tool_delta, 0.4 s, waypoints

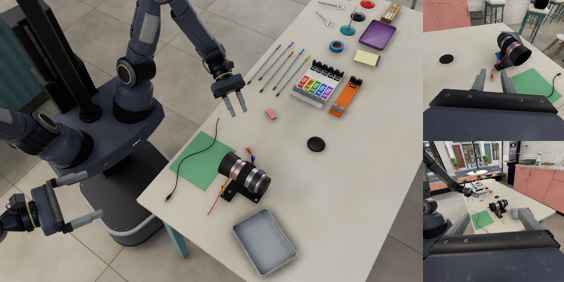R -338 779 355, 85 23 48, 49 -1 -87, 110. L 46 981 752, 37 47 -80, -91 0 -42, 34. Camera 1129, -4 84 54, 100 5 0

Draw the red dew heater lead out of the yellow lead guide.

R500500500500500500500 L434501621506484495500
